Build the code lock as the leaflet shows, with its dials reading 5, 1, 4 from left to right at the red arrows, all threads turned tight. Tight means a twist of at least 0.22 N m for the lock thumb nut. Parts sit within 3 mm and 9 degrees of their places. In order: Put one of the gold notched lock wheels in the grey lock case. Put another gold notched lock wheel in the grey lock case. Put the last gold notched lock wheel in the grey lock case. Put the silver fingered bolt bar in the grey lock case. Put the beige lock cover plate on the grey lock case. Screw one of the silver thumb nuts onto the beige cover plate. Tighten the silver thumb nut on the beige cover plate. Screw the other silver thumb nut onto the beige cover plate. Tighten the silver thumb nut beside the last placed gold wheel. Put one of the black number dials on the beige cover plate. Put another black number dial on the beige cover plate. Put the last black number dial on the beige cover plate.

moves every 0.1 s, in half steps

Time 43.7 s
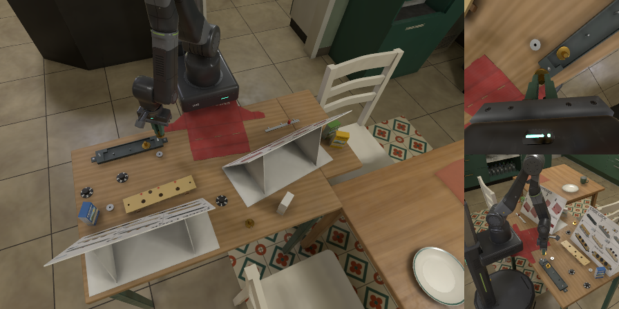C557 R431725417500600500404500527011e452577428

R394506462500542502500
R397508459500542502500
R406518464500538502500
R422530471500532500500
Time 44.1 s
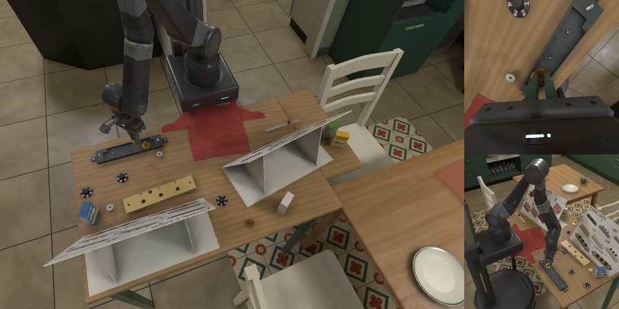C557 R409728409500600500416500555011e439583426

R454534482500518500500
R482532493500506502500
R498518500498502502500
hold
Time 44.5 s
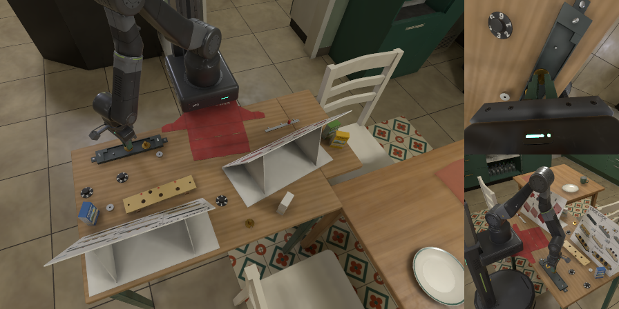C557 R403734406500600500422500562011e433589422

hold
hold
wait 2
R504498501
hold
